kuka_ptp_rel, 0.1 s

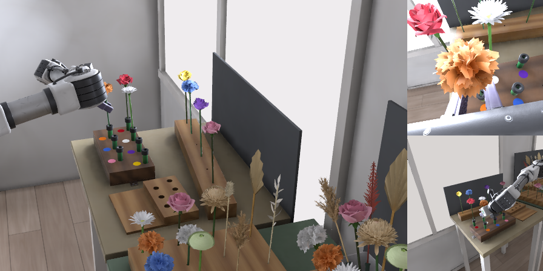R joints -12 101 -99 108 49 -96 109, 618 463 157, 77 13 -62, 19 -98 2, 24. Torso joints 664. Camera 679 -1294 927, 13 88 -45, 99 -14 1

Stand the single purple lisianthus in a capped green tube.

; hold
